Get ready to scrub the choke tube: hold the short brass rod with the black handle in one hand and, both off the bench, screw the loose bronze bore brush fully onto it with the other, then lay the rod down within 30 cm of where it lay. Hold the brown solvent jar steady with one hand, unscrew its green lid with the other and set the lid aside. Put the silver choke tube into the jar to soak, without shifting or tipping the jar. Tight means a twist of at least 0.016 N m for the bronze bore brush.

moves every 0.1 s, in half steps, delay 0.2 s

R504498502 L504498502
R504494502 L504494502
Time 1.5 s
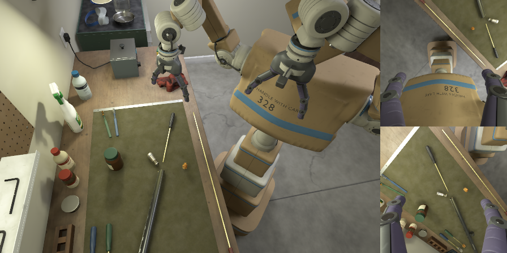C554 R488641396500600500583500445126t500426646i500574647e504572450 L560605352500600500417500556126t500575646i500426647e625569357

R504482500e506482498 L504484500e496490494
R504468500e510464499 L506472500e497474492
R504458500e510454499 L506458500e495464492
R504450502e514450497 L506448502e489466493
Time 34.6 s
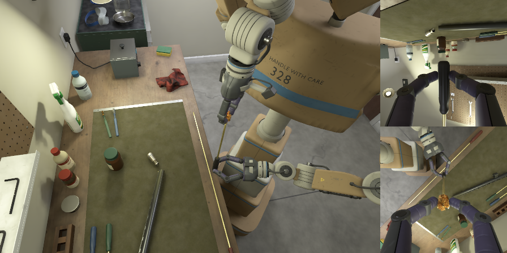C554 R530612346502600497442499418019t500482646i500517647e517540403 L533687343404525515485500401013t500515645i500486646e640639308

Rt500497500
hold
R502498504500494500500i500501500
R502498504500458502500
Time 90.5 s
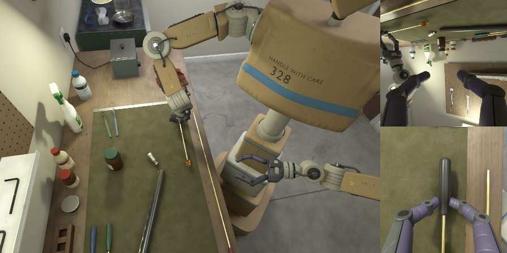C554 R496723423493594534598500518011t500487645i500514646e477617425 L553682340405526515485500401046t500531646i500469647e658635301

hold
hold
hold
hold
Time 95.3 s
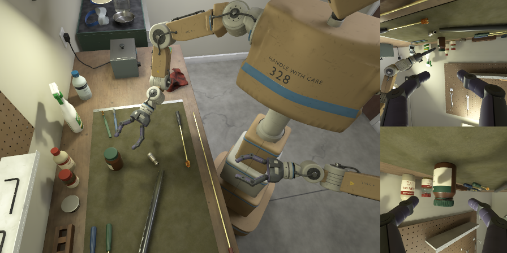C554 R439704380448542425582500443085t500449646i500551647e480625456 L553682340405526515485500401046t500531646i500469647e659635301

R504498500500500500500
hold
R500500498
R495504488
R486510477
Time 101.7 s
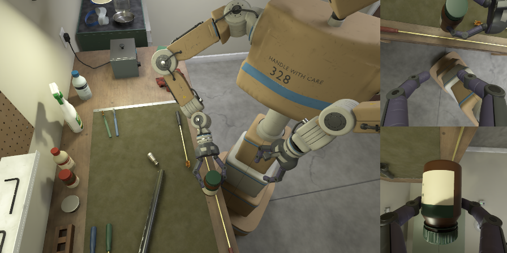C554 R535693330523541412597500524055t500461645i500532646e484631422 L567665332479598504476491597046t500531646i500469647e622561313

R596492494500480500500e523510456 L489494485489556481500
R588490494500482500500 L491496485491548483500e466512526
R574492495500484500500 L493496488495538486500e471518518
R554494496500488500500 L497496492497528490500e479510515
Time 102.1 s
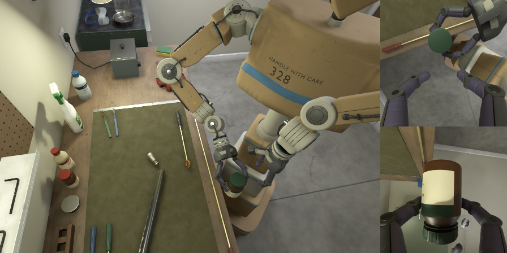C554 R555691328535541416592500539055t500461645i500532646e489634413 L564664328494600501516500599046t500531646i500469647e614561320

R532494498500492500500 L500498498498516494500
hold
L502498502500502500500
L504496500
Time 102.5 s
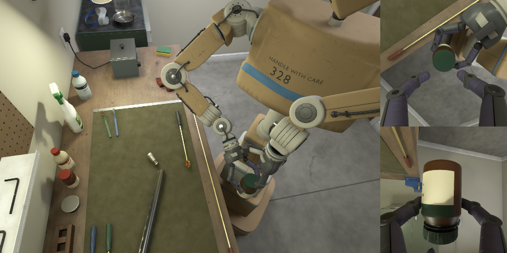C554 R563691328541541418590499544055t500461645i500532646e492634409 L563664327500600500529500596046t500531646i500469647e611562323

hold
L504504502t500511500i500490500
L500516502498498500500t500512500i500488500
L498528504496500498500t500510500
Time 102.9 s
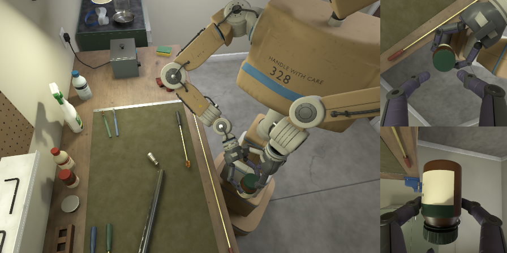C554 R562691328541541418590499544055t500461645i500532646e492634409 L563665327500600500530500595050t500533646i500467647e611562323

Rt500531492i500455480 L496540506496500498500e476540502
L496544504496500498500e480550493
L500538502e485548489
L504530502e491538489
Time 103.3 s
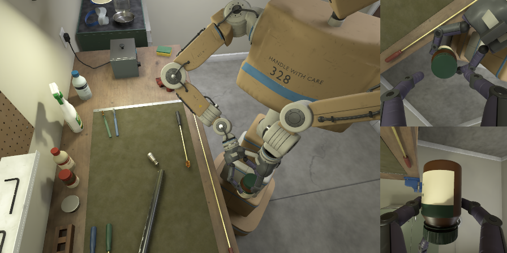C554 R562691328541541418590499544055t500461645i500532646e492634409 L562673327501600498530502595069t500543646i500457647e607570323

L504524500
L504516502
L504506502
hold
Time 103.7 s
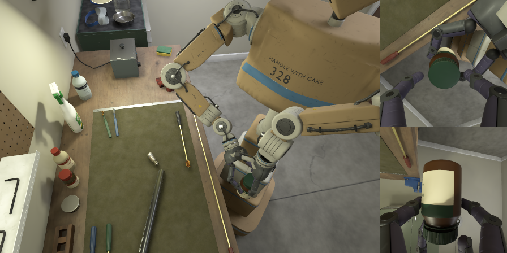C554 R562691328541541418590499544055t500461645i500532646e492634409 L562679327502600497530502595069t500543646i500457647e606575321

hold
Lt500495500i500504500
Li500505500
Lt500495500
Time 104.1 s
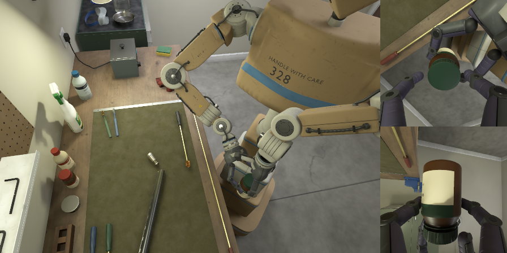C554 R562691328541541418590499544055t500461645i500532646e492634409 L562679327501600497530502595068t500542646i500458647e606576321

Lt500495500i500505500
Lt500495500i500505500
Lt500495500i500505500
Lt500495500i500506500
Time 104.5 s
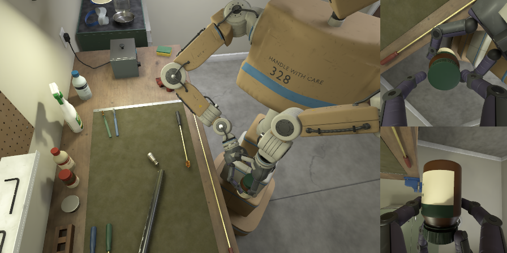C554 R562691328541541418590499544055t500460645i500532646e492634409 L562679327501600497530502595055t500536646i500464647e606576321

Lt500500499i500506500
Lt500496499i500506499
Lt500483496i500523494
Lt500471491i500537485
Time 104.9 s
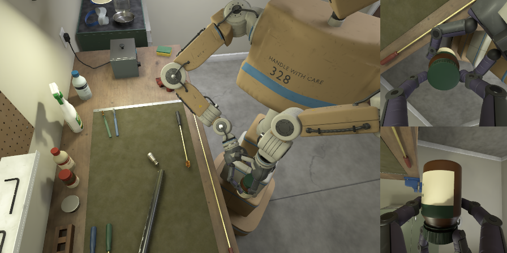C554 R562691328541541418590499544055t500461645i500532646e492634409 L562679327501600497530502595050t500535646i500468647e606575321

Lt500467488i500543480
L504498502500494500500t500467488i500544480
L502496502500458502500t500468488e501518490
L502496500498416502500i500544480e505534480
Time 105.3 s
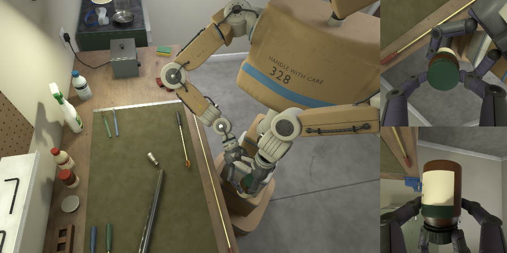C554 R562691328541541418590499544055t500460645i500532646e492634409 L562679327502600497528502596046t500532646i500469647e606576321

L504496498498394502500
L506496498498386502500
L504498500496388504500
L504498502496388502500
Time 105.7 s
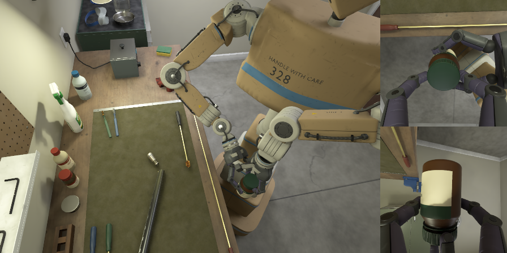C554 R563691327542541419589499545054t500460646i500531645e492634409 L562679327502600498459502591046t500532646i500469647e607582317

L504496500498390502500e500518496
L504496500498388502500
L506496500496388502500e500512498
L506496500496390502500e498502502
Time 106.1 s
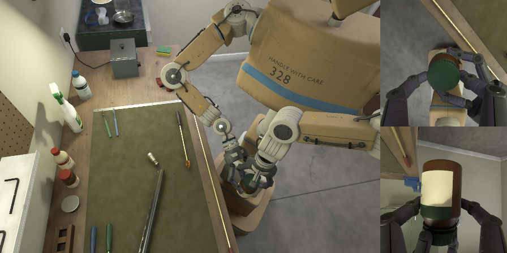C554 R563691328541541418589499545054t500460646i500531645e492634409 L562679327501600498404502529046t500531646i500469647e608587315

L504496502498388502500e498500502
L504496502498390502500e498500502
L504496502498388502500e498500502
R502498502500502500500 L504496502498388504500e500500500
